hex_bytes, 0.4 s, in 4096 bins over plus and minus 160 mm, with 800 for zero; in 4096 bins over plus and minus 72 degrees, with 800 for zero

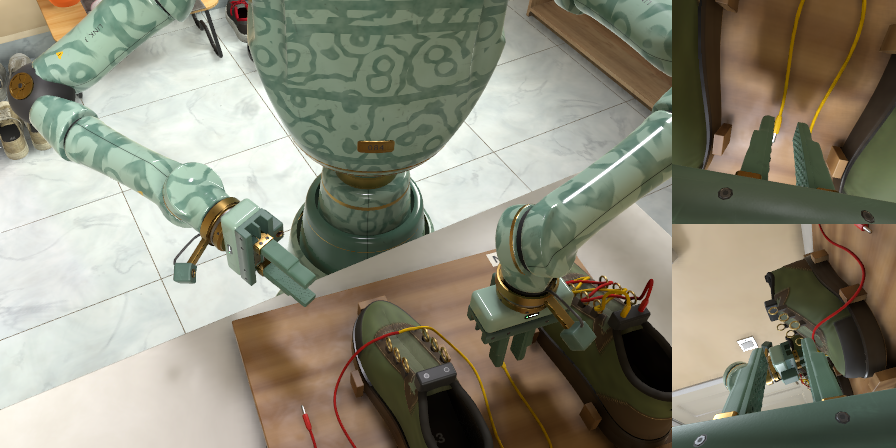R -36 716 524, 75 8 -66, -3 100 9, 34. L 224 794 479, 2 100 -6, -95 0 -33, 20. Base. Camera 862, 0 75 66, 100 -1 0

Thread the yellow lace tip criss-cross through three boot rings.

8027FE804800800800B147F77E88557FF80080ED1C800800800
